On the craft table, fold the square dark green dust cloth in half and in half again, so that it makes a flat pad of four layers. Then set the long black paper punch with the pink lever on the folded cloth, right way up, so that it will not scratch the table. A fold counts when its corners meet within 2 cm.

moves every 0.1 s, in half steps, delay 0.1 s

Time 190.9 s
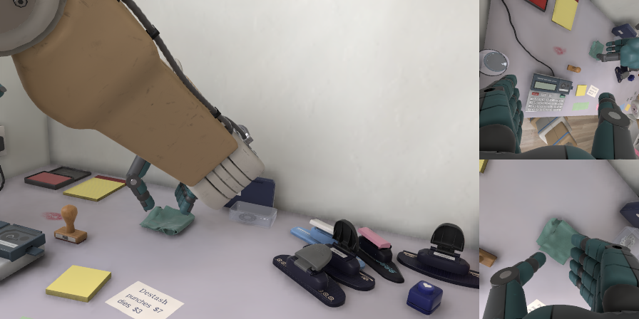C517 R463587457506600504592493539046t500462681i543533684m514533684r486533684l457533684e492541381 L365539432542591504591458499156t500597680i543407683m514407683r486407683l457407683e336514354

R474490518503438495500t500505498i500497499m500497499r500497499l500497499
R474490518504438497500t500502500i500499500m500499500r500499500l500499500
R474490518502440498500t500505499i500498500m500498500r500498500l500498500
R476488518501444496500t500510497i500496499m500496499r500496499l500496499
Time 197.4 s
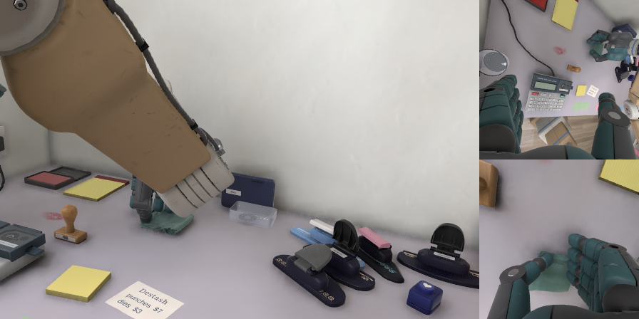C517 R453598465496600509505491599029t500475680i543529683m514529683r486529683l457529683e484546381 L365539432542591504591458499156t500597680i543407683m514407683r486407683l457407683e336514354

hold
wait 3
R501480496t500489500i500502500m500502500r500502500l500502500
R501460496t500481500i500508500m500508500r500509500l500508500
R507448495500504500500t500478499i500513500m500513500r500513500l500513500
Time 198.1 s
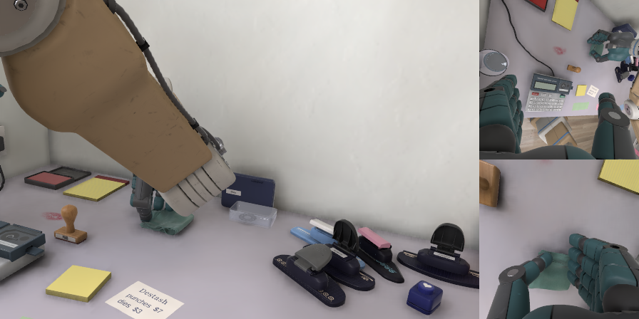C517 R453595464497600509505491599038t500468681i543532684m514532684r486532684l457532684e486544381 L365539433542591504591458499156t500597680i543407683m514407683r486407683l457407683e336514354

R515446494500512500500t500480500i500516500m500516500r500517500l500516500
R539450488498532502500t500481500i500518500m500518500r500518500l500518500
R558456483496550503500t500481500i500518500m500518500r500518500l500518500
R570460481496558503500t500482500i500517500m500517500r500517500l500517500
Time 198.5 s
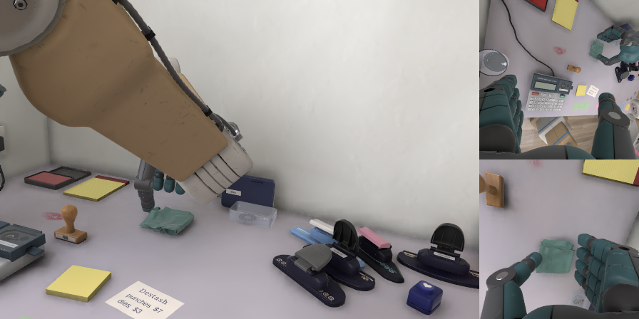C517 R461585462498600509528492596080t500447681i543552684m514552684r486552684l457552684e494539381 L365539432542591504591458499156t500597680i543407683m514407683r486407683l457407683e336514354

R572460481496560503500
R572460481496560503500
R572460481496560503500
R574460481496560503500
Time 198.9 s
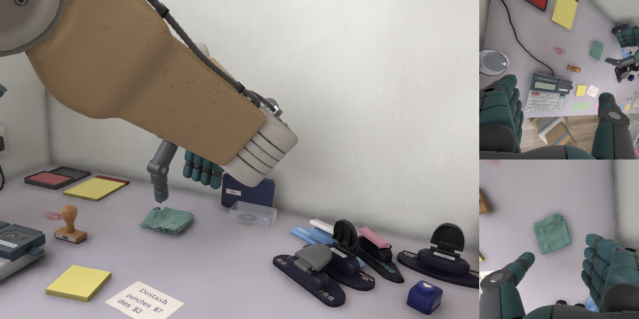C517 R477577459499600507568495573102t500435681i543563684m514563684r486563684l457563684e508529378 L365539432542591504591458499156t500597680i543407683m514407683r486407683l457407683e336514354

R574460481496558503500
R574462481496560503500
R574462481496560501500
R574466479496558501500
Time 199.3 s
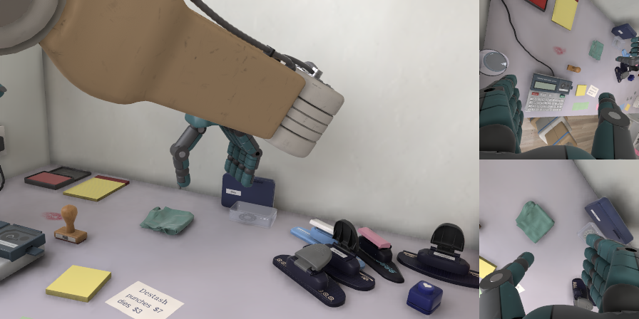C517 R495568454500600505595498531103t500434681i543563684m514563684r486563684l457563684e519516373 L365539432542591504591458499156t500597680i543407683m514407683r486407683l457407683e336514354

R574468481496558503500
R578474478496558503500
R580478478498556500500
R585482475500550498500
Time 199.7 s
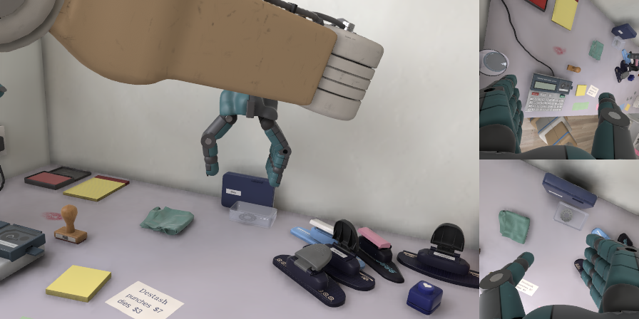C517 R510564451500600502600500492103t500434681i543563684m514563684r486563684l457563684e528503367 L365539432542591504591458499156t500597680i543407683m514407683r486407683l457407683e336514354

R589486474502546498500
R591492472502546498500
R593496472502546498500
R593498472501544496500
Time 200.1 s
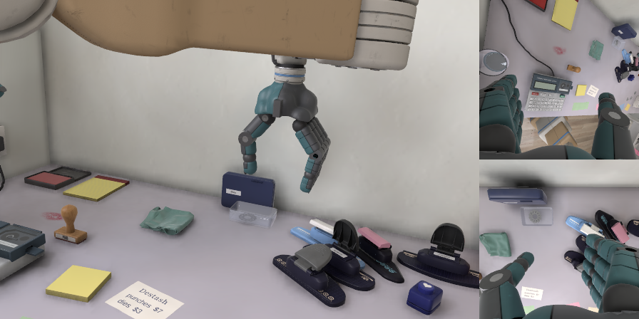C517 R533564446502600503589499454103t500434681i543563684m514563684r486563684l457563684e533490360 L365539432542591504591458499156t500597680i543407683m514407683r486407683l457407683e336514354

R593500472501544496500
R592502470502544498500
R592502470502544498500
R590502470501544496500
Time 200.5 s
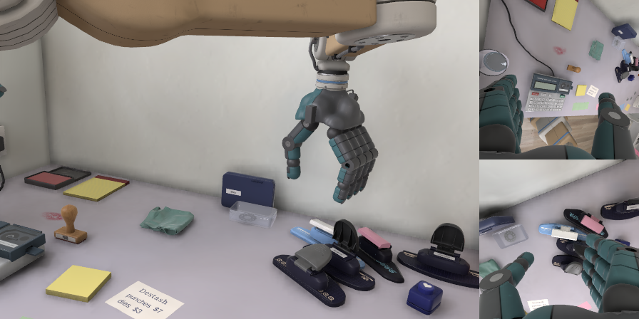C517 R551565441504600503571499430103t500434681i543563684m514563684r486563684l457563684e534485357 L365539432542591504591458499156t500597680i543407683m514407683r486407683l457407683e336514354

R588502470499544496500
R587502472501544496500
R579502476501540496500
R559500477501530496500
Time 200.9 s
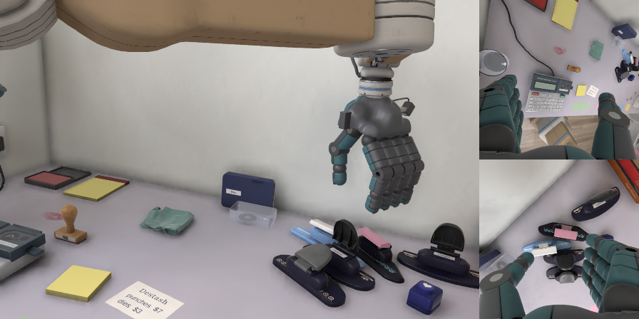C517 R571566437506600501544498410103t500434681i543563684m514563684r486563684l457563684e534491358 L365539432542591504591458499156t500597680i543407683m514407683r486407683l457407683e336514354

R534498483502518498500
R514496488500508498500
hold
hold
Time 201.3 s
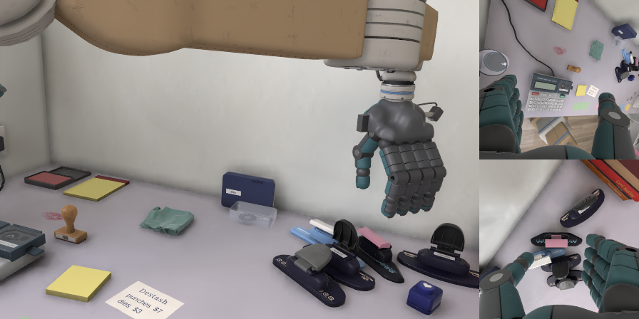C517 R576567435506600500536498407103t500434681i543563684m514563684r486563684l457563684e533493360 L365539432542591504591458499156t500597680i543407683m514407683r486407683l457407683e336514354

hold
R497514494502500498500t500502500i500498500m500498500r500498500l500498500
R497536496t500503500i500499500m500499500r500499500l500499500
R498554498t500511500i500496500m500496500r500496500l500496500
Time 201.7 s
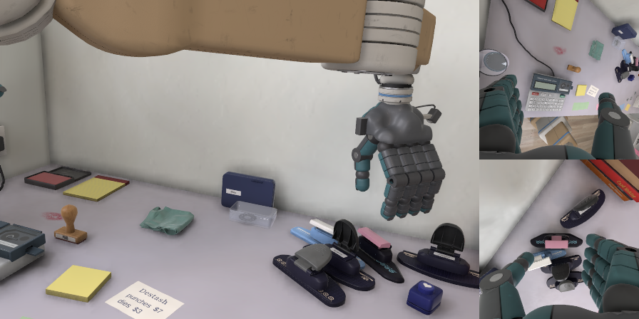C517 R576573436507600501536498407101t500435681i543562684m514562684r486562684l457562684e533496360 L365539432542591504591458499156t500597680i543407683m514407683r486407683l457407683e336514354

R498558502t500502500i500499500m500499500r500499500l500499500
R498560500502502498500t500510500i500495500m500495500r500495500l500495500
R496558499t500497500i500499500m500499500r500499500l500499500
R497554494
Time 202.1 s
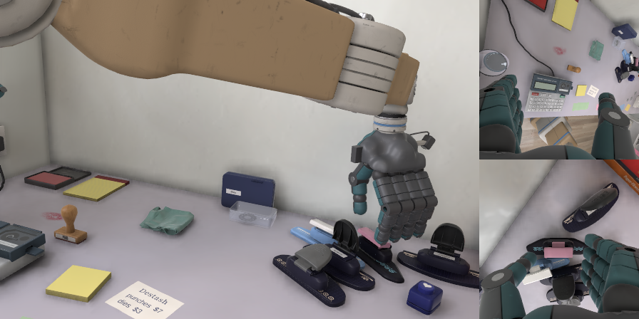C517 R576587437507600501535498407093t500440681i543559684m514559684r486559684l457559684e529507364 L365539432542591504591458499156t500597680i543407683m514407683r486407683l457407683e336514354

R497548494i500501500m500501500r500501500l500501500
R497536494
R495524493i500501500m500501500r500501500l500501500
R495510491
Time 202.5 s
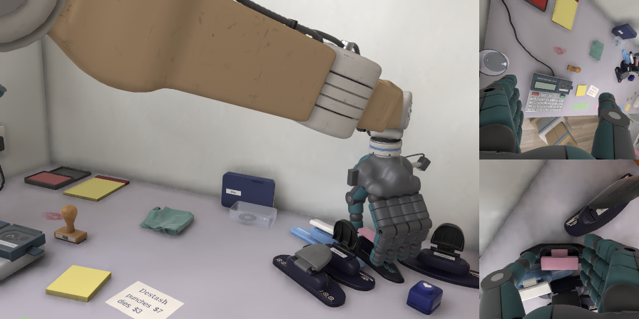C517 R576596437507600501536498407097t500437681i543560684m514560684r486560684l457560684e525512368 L365539432542591504591458499156t500597680i543407683m514407683r486407683l457407683e336514354

hold
hold
R497494492
R497496492
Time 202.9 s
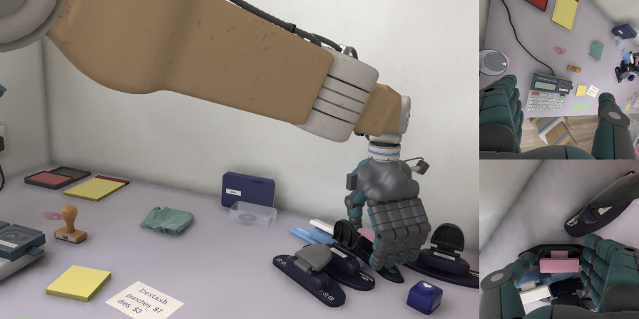C517 R576596437508600501535498407097t500437681i543560684m514560684r486560684l457560684e524513368 L365539432542591504591458499156t500597680i543407683m514407683r486407683l457407683e336514354

R495498493
R495498491
R495498491
R495498491
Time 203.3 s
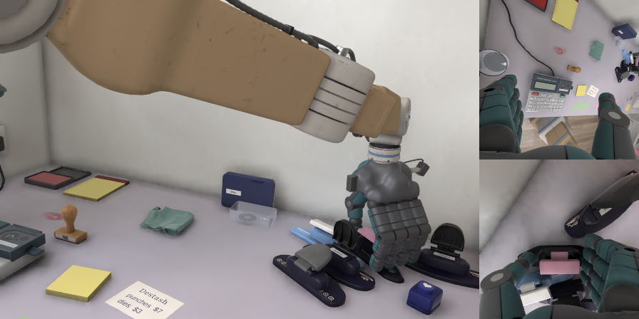C517 R576597437508600501535498406097t500437681i543560684m514560684r486560684l457560684e524513369 L365539432542591504591458499156t500597680i543407683m514407683r486407683l457407683e336514354

hold
R495498491
hold
hold
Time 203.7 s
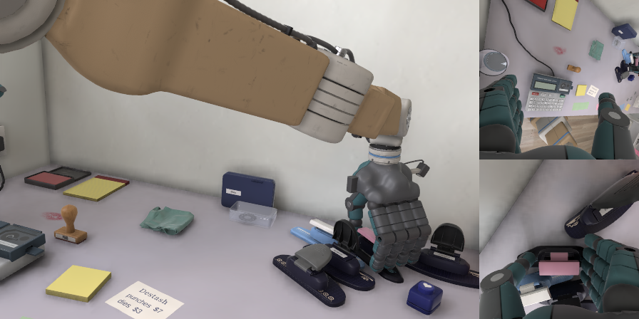C517 R576597437508600501536499407097t500437681i543560684m514560684r486560684l457560684e524513369 L365539432542591504591458499156t500597680i543407683m514407683r486407683l457407683e336514354

Rt500502500i500498500m500498500r500498500l500498500
Rt500508500i500492500m500492500r500492500l500492500
Rt500511500i500488500m500488500r500488500l500488500
Rt500511500i500488500m500488500r500488500l500488500
Rt500512500i500488500m500488500r500488500l500488500
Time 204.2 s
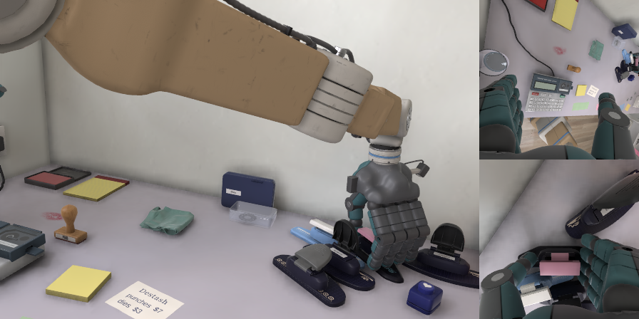C517 R577597437507600502535499406081t500443680i543550684m514550684r486550684l457550684e524513369 L365539432542591504591458499156t500597680i543407683m514407683r486407683l457407683e336514354

Rt500512500i500495500m500502500r500502500l500495500
Rt500499500i500495500l500495500
Ri500495500l500495500
Rt500499500i500495500l500495500
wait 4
Rt500508499i500497499m500497499r500497499l500497499
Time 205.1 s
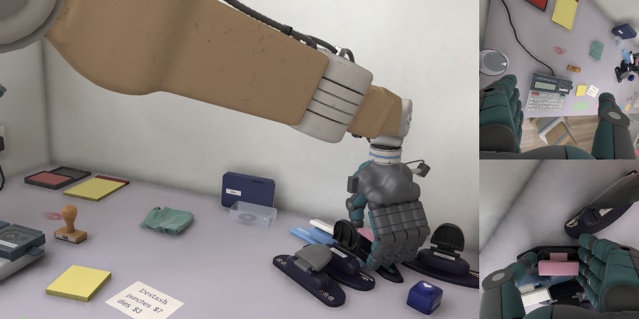C517 R577597437508600501535499407078t500445680i543549684m514549684r486549684l457549684e523513369 L365539432542591504591458499156t500597680i543407683m514407683r486407683l457407683e336514354

Rt500517499i500493499m500493499r500493499l500493499
Rt500524497i500490499m500490499r500490499l500490499
hold
Rt500523497i500489499m500489499r500489499l500489499
Rt500523497
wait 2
R493480491
R493460491
R497436492
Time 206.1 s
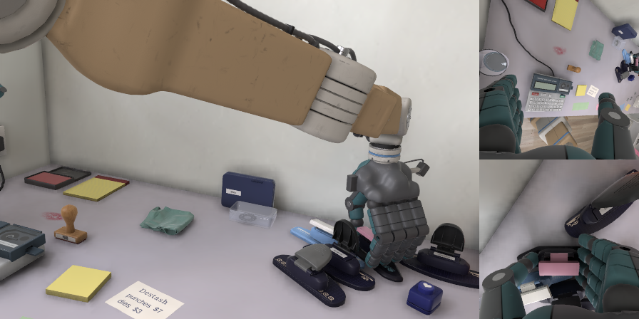C517 R576594437508600501535498406077t500445680i543548684m514548684r486548684l457548684e526512367 L366539433542591504591458499156t500597680i543407683m514407683r486407683l457407683e336514354

R496422490
R495412491
R495410493
R497410492
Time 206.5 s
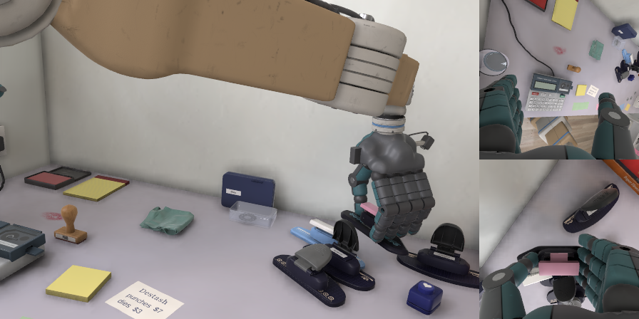C517 R576575437508600501535498406077t500445680i543548684m514548684r486548684l457548684e531502363 L365539432542591504591458499156t500597680i543407683m514407683r486407683l457407683e336514354

R499416492
R498430490
R496452490
R496474490
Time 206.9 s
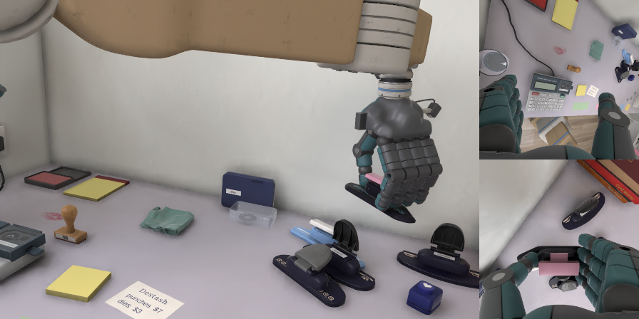C517 R576564437508600501535498406077t500445680i543548684m514548684r486548684l457548684e532493361 L365539432542591504591458499156t500597680i543407683m514407683r486407683l457407683e336514354

hold
hold
hold
hold
hold
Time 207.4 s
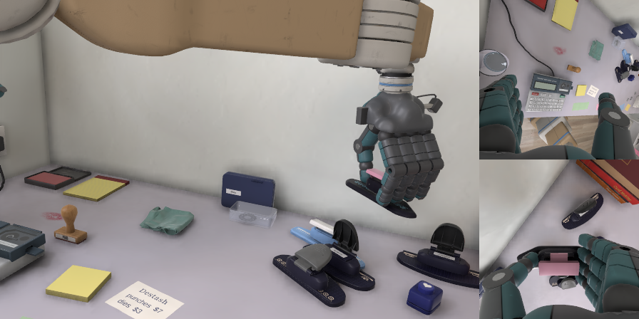C517 R576563437508600501535498406077t500445680i543548684m514548684r486548684l457548684e532493362 L365539432542591504591458499156t500597680i543407683m514407683r486407683l457407683e336514354

R494492489
R494492487
hold
R496494488
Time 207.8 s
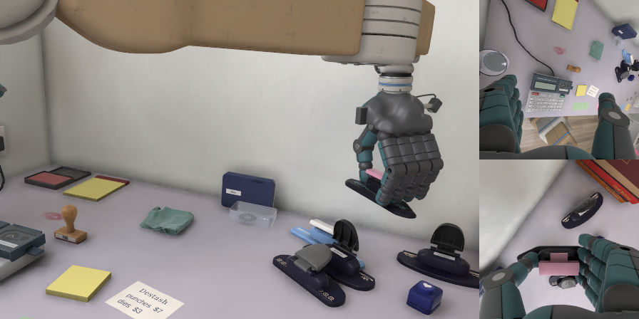C517 R576563437508600501535498406077t500445680i543548684m514548684r486548684l457548684e533492361 L365539432542591504591458499156t500597680i543407683m514407683r486407683l457407683e336514354

hold
hold
R477486495
R453478499
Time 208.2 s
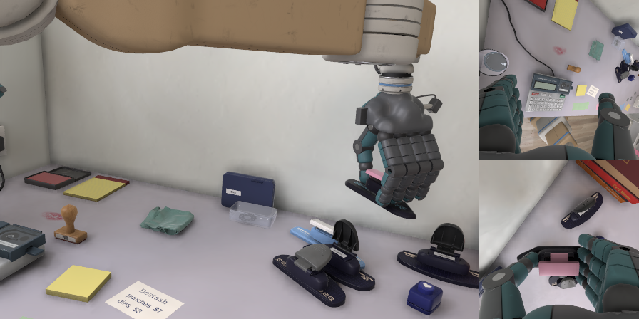C517 R574563437508600501535498406077t500445680i543548684m514548684r486548684l457548684e533491360 L366539432542591504591458499156t500597680i543407683m514407683r486407683l457407683e336514354

R434474502500498500500
R420474504500496500500
R410480508500492502500
R406488508500486502500
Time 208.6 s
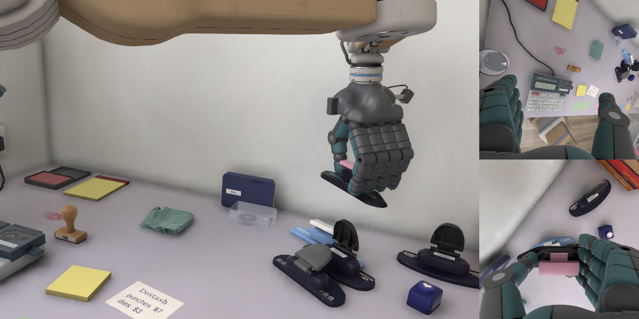C517 R558559440508600501538498408077t500445680i543548684m514548684r486548684l457548684e534483358 L365539432542591504591458499156t500597680i543407683m514407683r486407683l457407683e336514354

R405494511500482502500
R405496511500480502500
R405498513502480502500
R405500513502480502500
